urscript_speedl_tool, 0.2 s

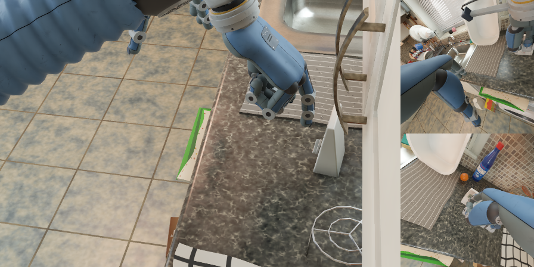R 91 769 944, -22 97 8, 92 23 -32, 0, tips 56 124 151, 50 176 193, 9 65 104, -18 60 95. L -86 697 1131, 0 100 0, -83 0 -55, 154, tips 26 17 196, 37 -167 198, 7 -168 200, -22 -169 194. Camera 1792, -2 66 75, 100 3 0

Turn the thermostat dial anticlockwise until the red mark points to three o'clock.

speedl(in_tool([-0.004, 0.067, 0.035, 0.00, 0.00, 0.00]), a=5) # right
rq_move(255) # right
set_thumb([0.000, 0.000, 0.000]) # right
set_index([0.000, 0.000, 0.000]) # right
set_middle([0.000, 0.000, 0.000]) # right
set_ring([0.000, 0.000, 0.000]) # right
speedl(in_tool([0.000, 0.000, 0.000, 0.00, 0.00, 0.00]), a=5) # left
rq_move(0) # left
set_thumb([0.000, 0.000, 0.000]) # left
set_index([0.000, 0.000, 0.000]) # left
set_middle([0.000, 0.000, 0.000]) # left
set_ring([0.000, 0.000, 0.000]) # left
